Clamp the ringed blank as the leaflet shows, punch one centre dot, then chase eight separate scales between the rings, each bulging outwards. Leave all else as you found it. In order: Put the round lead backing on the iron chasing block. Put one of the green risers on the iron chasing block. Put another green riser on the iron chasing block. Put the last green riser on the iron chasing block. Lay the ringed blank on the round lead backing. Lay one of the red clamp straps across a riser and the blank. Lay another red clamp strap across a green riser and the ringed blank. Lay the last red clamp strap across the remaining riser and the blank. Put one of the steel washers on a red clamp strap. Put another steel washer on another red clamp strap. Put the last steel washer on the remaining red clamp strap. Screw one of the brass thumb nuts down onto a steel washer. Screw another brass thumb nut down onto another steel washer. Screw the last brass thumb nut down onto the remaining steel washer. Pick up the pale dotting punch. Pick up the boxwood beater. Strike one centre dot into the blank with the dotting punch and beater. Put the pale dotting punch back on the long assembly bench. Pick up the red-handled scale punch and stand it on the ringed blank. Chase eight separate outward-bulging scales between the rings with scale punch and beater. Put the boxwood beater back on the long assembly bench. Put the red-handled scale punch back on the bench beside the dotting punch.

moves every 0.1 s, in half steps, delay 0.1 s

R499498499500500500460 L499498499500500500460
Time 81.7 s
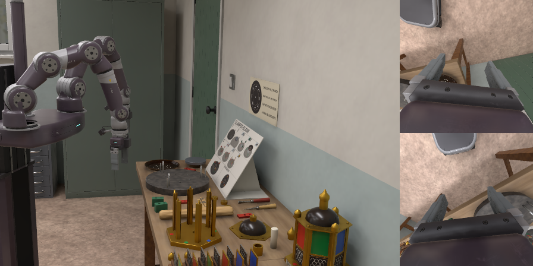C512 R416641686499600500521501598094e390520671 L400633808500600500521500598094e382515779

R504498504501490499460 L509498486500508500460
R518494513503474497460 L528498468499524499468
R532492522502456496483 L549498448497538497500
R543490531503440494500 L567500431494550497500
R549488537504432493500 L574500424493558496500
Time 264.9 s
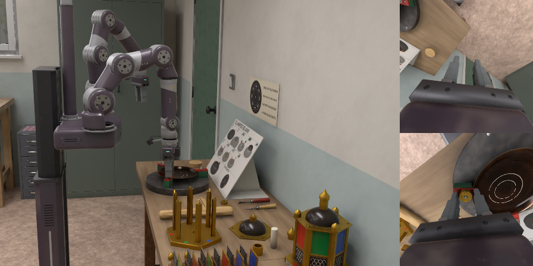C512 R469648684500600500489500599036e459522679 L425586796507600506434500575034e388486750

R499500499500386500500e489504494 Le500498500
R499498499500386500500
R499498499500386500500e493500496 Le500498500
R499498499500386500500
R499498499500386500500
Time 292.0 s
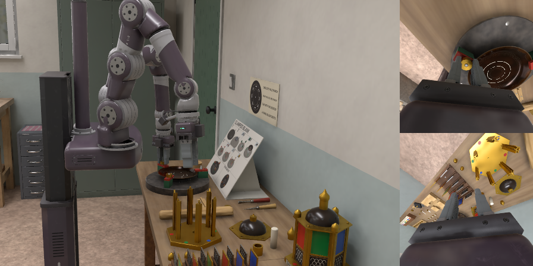C512 R493599559508599485531511594041e450487582 L459648729501600500588499453036e448523718

L499498499500450500500
L499500499500410500500
L500500500500388500500e507498504
L500498500500384500500e503498500
L500498500500384500500e503498500
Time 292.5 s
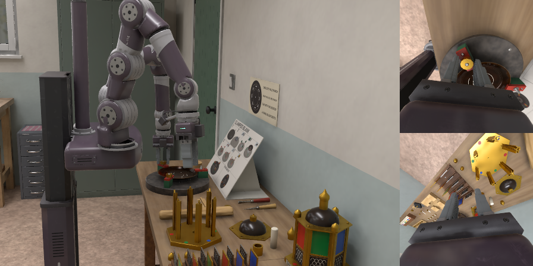C512 R493599559508599485531511594041e450487582 L459648729500600500596500528035e449523719

L499498499500382500500e501498501
L497498500500382500500e500500500
L499498501500382500500e497500497
L500500500500384500500
Re499498501 L499498499500384500500e497502494
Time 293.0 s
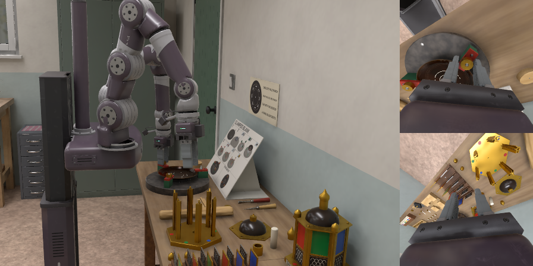C512 R493599558508599486531511594041e450487582 L459648729500600500519500598035e449523719

L499498499500384500500
L499498499500384500500
L499498499500384500500
L497500500499382499500
L497500500499382499500
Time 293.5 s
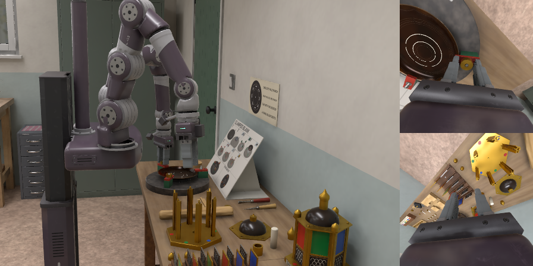C512 R493599558508599486531511594041e450487582 L459648729500600500422500562035e448523718

L499498499500384500500
L500498500500384500500
Re500498500 L500498500500384500500e494502494
L499498499500384500500
L499498499501384499500
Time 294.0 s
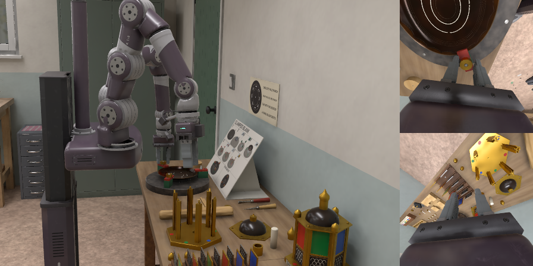C512 R493599558508599485531511594041e450487582 L459648729500600500408499460035e448523717

L499500499500384500500
L499500499500382500500
L497498500500384500500
L497498500501386499500
L500498500501384499500
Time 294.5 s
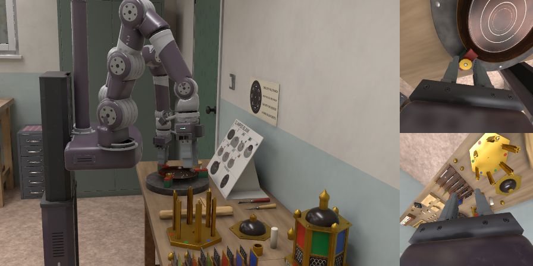C512 R493599558508599486531511594041e450487582 L459648729500600500482500402035e448523718

L500498500500392500465
L500498500500432500500
L499498499500484500500
L499498499500546500500
L499500499500592500500
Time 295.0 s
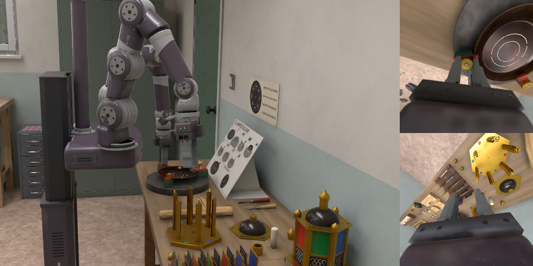C512 R493599559508599485531511594041e450487582 L459648729500600500529500404025e448523718

L500500497500610500500
L500500497500616500500
L500500497500618500500e499500499
L499500496500618500500
L499500496500616500500
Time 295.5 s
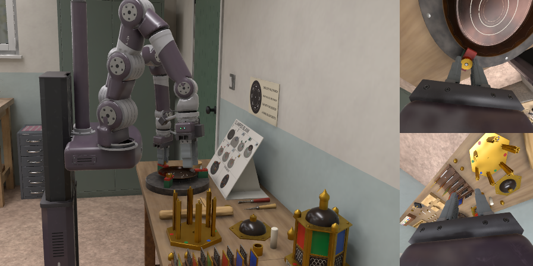C512 R493599559508599485531511594041e450487582 L459648729500600500431500428025e448523718

L499500496500616500500
Re500498500 L499500496500618500500e497502497
L499500496500618500500
L499500496500616500500
L499500496500618500500
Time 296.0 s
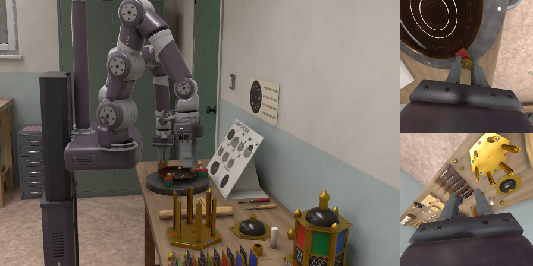C512 R493599559508599485531511594041e450487582 L459648729500600500404500527025e448523718

L496500496501616501500
L496500496501618501500
L496500496499618501500e507498507
L496500496499616501500
L496500496500618503500
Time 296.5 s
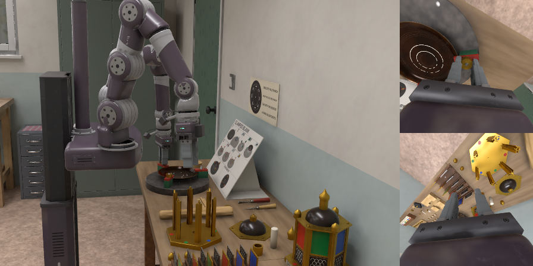C512 R494599559508599485531511594041e450487582 L460648729500600500478500598025e449523719

L497500497501618501500e506498503
L497500497500616500500e503500503
L497500497500618500500e496500496
Re496502501 L496500498500618500500e492504491
L496500498500616500500
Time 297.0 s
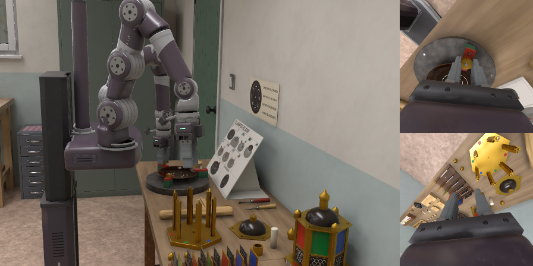C512 R493599559508599485531511594041e450487582 L459648729500600500577500564025e449523719

L496500498501616501500
L497500497501616501500e501498499
Re499500501 L499500499500616500500e496502496
L499500499499608501500
L499500499500570500500
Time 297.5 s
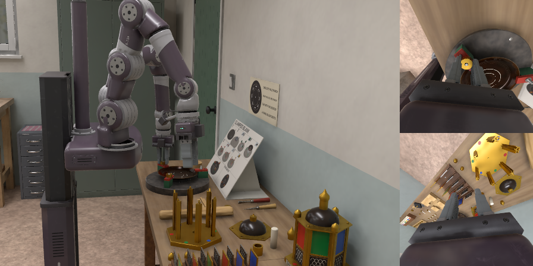C512 R493599558508599485531511594041e450487582 L459648729500600500593500464025e448523718

hold
L499500499500504500500
hold
L499500499500500500510
L499500499500498500500
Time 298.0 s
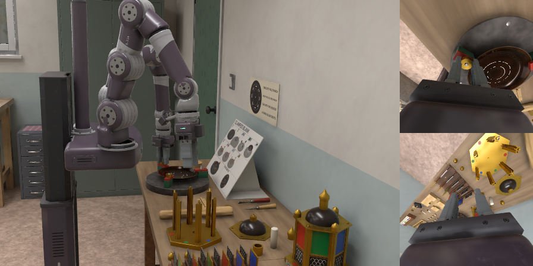C512 R493599558508599486531511594041e450487582 L459648729500600500589500454036e448523718

L499498499500490500500
L500498500500452500500
L500498500500410500500
L499498499500388500500
L499498501500384500500
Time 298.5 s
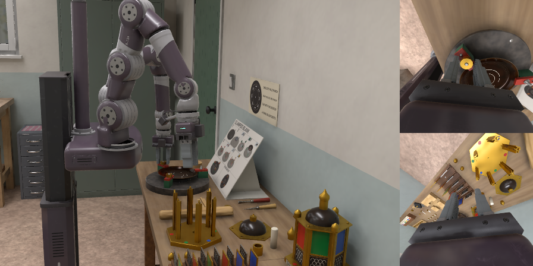C512 R493599558508599486531511594041e450487582 L459648729500600500600500508035e449523719

Re500498500 L497500500500382500500e499500499
L500498500500382500500
L500498500500386500500
L499498499500386500500
Re500498500 L497498500500384500500e494502494
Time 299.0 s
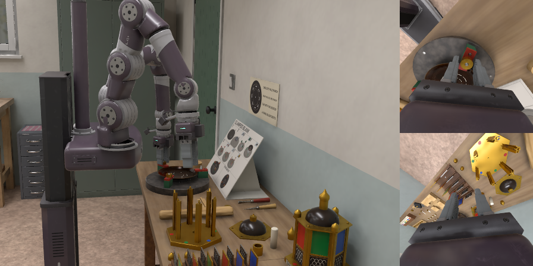C512 R493599558508599486531511594041e450487582 L459648729500600500539500592035e449523719

L499498501500384500500
L499498499500382500500
L499500499500382500500
L499500499500386500500
L499498499500384500500
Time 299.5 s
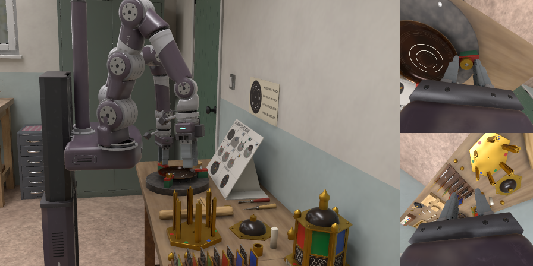C512 R493599558508599486531511594041e450487582 L459648729499600500437500578035e449523718

L499498499501382499500
L499498499501384499500
L499498499500384500500
L499498501499382499500
L499498501499384499500
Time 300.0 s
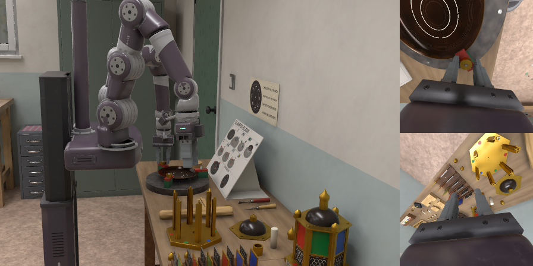C512 R493599558508599486531511594041e450487582 L459648729500600500402500480035e448523717

L499500499500384500500
L499500499500384500500
L500498500500384500500e497498497
L499498499500384500500
L499498499501384499500
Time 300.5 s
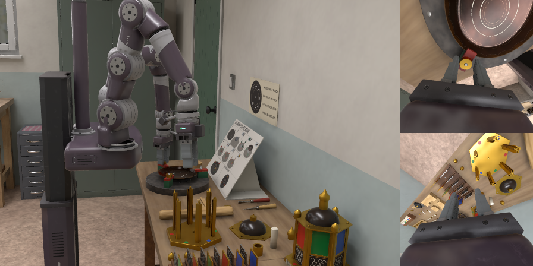C512 R493599558508599486531511594041e450487582 L459648729500600499472499404035e448523718

L499498499501384499500
L499498499500392500465
L500498500500434500500
L499500501500484500500
L499500499500544500500
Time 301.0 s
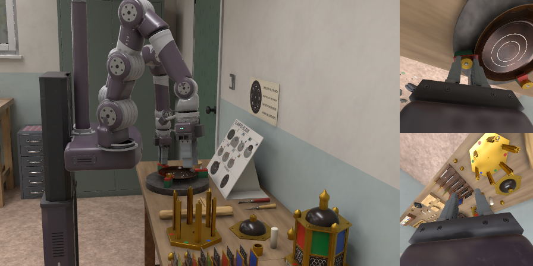C512 R493599559508599485531511594041e450487582 L459648729500600500541500409025e448523718

L500500497500590500500
Re500498500 L500500497500612500500e494502494
L500500497500620500500
L500500497500618500500
L499500496500618500500
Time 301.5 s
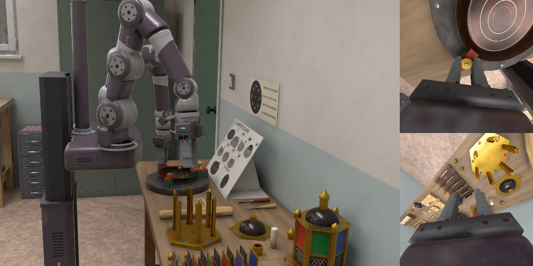C512 R493599559508599485531511594041e450487582 L459648729500600500449500414025e447523718

L499500496500620500500
L499500496500620500500
L499500496500618500500
L499500496501618501500
L499500496501620501500
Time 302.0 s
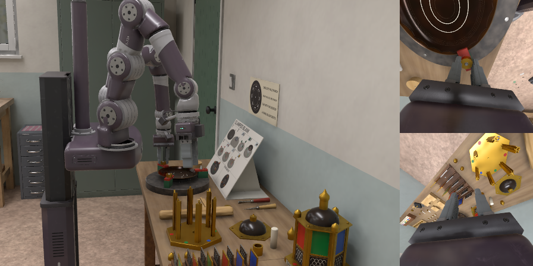C512 R493599559508599485531511594041e450487582 L459648729500600500400500505025e448523717

L497500494499620501500e504498504
L497500494499618501500
L496500496499618501500
Re500498500 L496500496499618501500e501502501
L496500496500618503500
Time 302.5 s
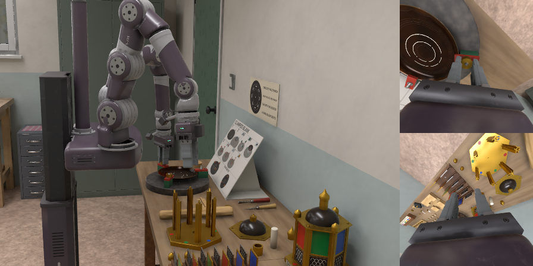C512 R494599559508599485531511594041e450487582 L460648729500600500458500591025e448523718

L496500496501620501500
L496500496500618500500e506498506
L497500497499618501500
L496500498500618503500
L496500498500618500500e503500503
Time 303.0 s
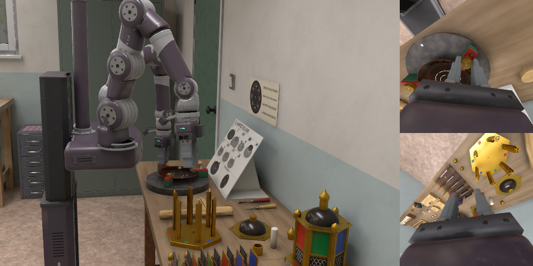C512 R494599558508599486531511594041e450487582 L460648729500600500561500579025e450523720

L496500498500616500500e500500500
L496500498500618500500e499500499
L499498499500496500500
L499498499
hold
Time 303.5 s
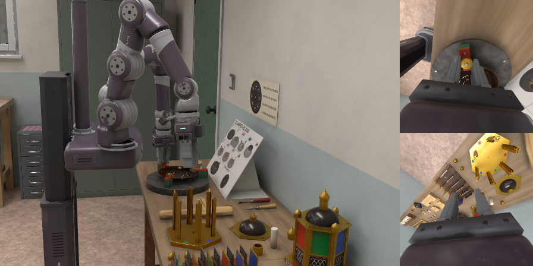C512 R494599558508599486531511594041e450487582 L459648729500600500588500548026e450522720

hold
hold
L497498500500518500500
L497498500500538500500e496500496
Re501500499 L499498499500558500500
